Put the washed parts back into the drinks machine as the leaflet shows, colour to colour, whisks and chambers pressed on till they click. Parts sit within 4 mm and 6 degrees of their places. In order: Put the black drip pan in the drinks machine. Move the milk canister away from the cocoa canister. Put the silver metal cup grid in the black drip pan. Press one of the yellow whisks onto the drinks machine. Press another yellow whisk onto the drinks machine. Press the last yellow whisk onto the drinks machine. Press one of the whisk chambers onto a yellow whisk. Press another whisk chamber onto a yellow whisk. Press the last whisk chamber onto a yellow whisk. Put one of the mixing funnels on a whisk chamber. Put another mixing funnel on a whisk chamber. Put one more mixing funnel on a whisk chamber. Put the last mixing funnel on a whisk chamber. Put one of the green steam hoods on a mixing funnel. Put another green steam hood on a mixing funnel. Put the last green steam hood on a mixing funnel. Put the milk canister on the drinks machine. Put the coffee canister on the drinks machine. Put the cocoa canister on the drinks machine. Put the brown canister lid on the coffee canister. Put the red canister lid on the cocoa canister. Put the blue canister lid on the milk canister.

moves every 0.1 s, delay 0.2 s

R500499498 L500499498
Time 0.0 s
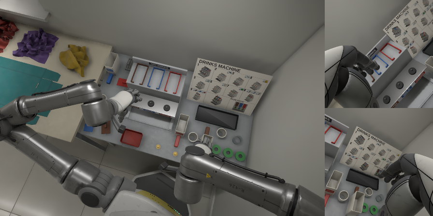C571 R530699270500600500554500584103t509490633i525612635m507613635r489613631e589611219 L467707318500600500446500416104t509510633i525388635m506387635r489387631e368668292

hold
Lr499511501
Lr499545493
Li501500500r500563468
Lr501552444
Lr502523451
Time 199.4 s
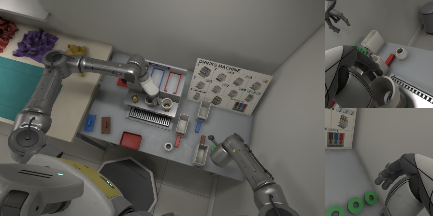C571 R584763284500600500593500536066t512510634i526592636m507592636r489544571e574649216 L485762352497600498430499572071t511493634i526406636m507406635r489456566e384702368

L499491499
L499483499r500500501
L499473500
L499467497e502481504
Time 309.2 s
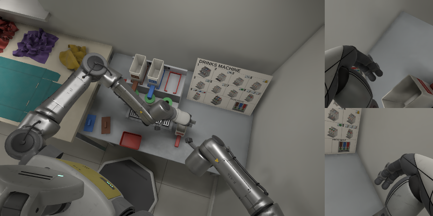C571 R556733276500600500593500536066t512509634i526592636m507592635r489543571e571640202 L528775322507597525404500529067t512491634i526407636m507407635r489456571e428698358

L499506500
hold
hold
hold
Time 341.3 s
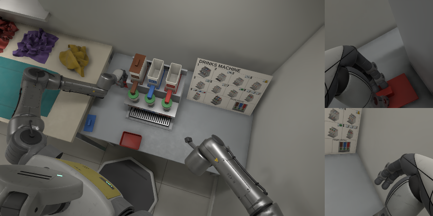C571 R556733277500600500593500536066t512509634i526592636m507592635r489543571e571640202 L439811403514599497477500403010t516465634i526439636m507438635r489457570e352717356

L500485499500501500500t501485495r500500497
L499473498500503500500t501486495r500500497
L498462495500505500500t501486496r500500497
L497452493500508500500t501486496r500499497e486463507
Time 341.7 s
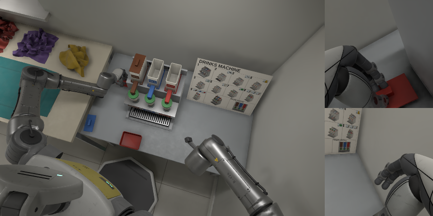C571 R556733277500600500593500536066t512509634i526592636m507592635r489543571e571640202 L439806403514599497475500403009t516464634i526439636m507438635r489457566e350714357

L496446491500510500500t501486496r500499497e484457506
L496443490499512500500t501486495r500499497e483453504
L496443488499513500500t501486495e483454501
L496443488499514500500t501486495r500499498e485454499
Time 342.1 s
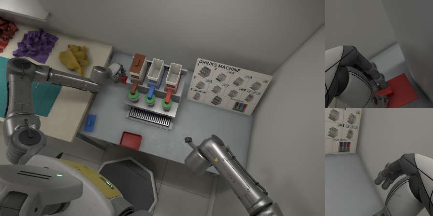C571 R555733277500600500593500536066t512509634i526592636m507592635r489543571e571640202 L437785399513599495463501407009t516464634i526439636m507438635r489456562e342697359

L496443488499514500500t501486496r500498499e486453497
L497442488499515500500t501486496
L498442487500516500500t501486496
L500442486500516500500t501486496
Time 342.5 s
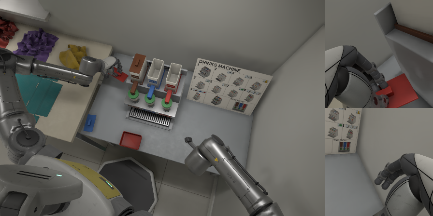C571 R555733277500600500593500536066t512509634i526592636m507592635r489543571e571640202 L436762395512599492446500416009t516464634i526439636m507438635r489454561e335678357

L501443486499517500500t501486496
L503443486499517500500t501486496
L504443485500517500500t501486496
L508443484500518500500t501486496
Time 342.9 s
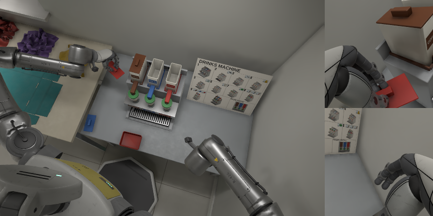C571 R555733277500600500593500536066t512509634i526592636m507592635r489543571e571640202 L436739389510599490428500431009t516464634i526439636m507438635r489454561e331662353

L511444482499518500500t501486496e505471495
L517446481499518500500t501486496
L523450480500518500500t501486495
L532456479500518501500t501486495
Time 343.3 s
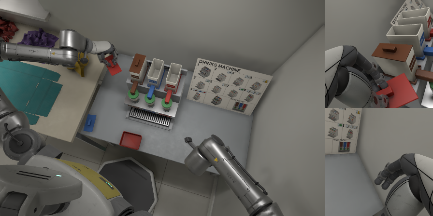C571 R555733277500600500593500536066t512509634i526592636m507592635r489543571e571640202 L440717383508599488413501451009t516464634i526439636m507438635r489454561e331651350

L539463478500518501500t501486496
L546473478499517500500t500486496
L551482480499516500500t500486496e548494522
L554491483500516500500t500486496e554496522
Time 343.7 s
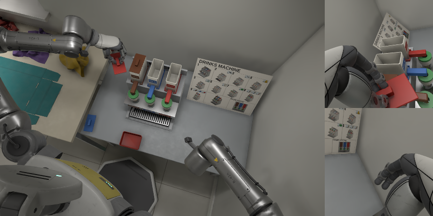C571 R555733277500600500593500536066t512509634i526592636m507592635r489543571e571640202 L455702374504599487403500474009t516464634i526439636m507438635r489454561e343646355

L556497486500516499500t500486496e558501521
L556504490500515499500t500486496
L555508495500515499500t500486496
L554512500500514500500t500486496
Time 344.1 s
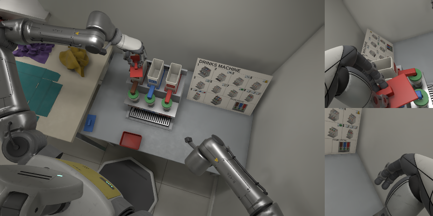C571 R556733277500600500593500536066t512509634i526592636m507592635r489543571e571640202 L475701369501599486400500494009t516464634i526439636m507438635r489454561e359645362

L554514505500513499500t500486496
L551516508501512499500t500486495e561520505
L547518511501511499500t500486495
L539520512501509499500t500486496
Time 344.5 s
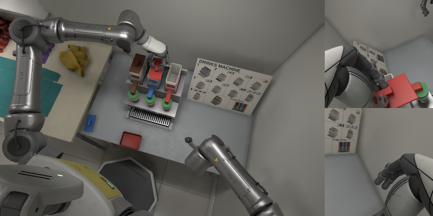C571 R556733277500600500593500536066t512509634i526592636m507592635r489543571e571640202 L501707370497599485401500516009t516464634i526439636m507438635r489454561e391654368

L530522510501506499500t500486496
L518521507501504499500t500486496
L507518504t500486496
L500512502t500486496
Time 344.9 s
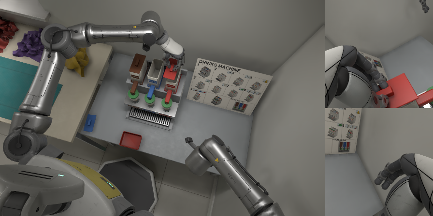C571 R556733276500600500593500536066t512509634i526592636m507592635r489543571e571640202 L515716374496599486404500527009t516464634i526439636m507438635r489454561e408662367

L498506501500500500500t500486496
Lt500486496
Lt500486496
L498499499501500499500t500486496
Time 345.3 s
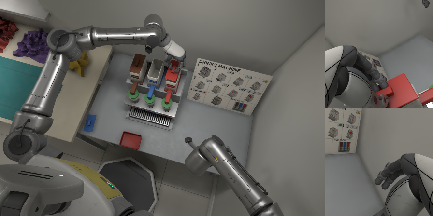C571 R556733276500600500593500536066t512509634i526592636m507592635r489543571e571640202 L515719375496599486404500528009t516464634i526439636m507438635r489454561e409665367

Lt500486496i499507498
Lt500485496
Lt500486495
Lt500486495
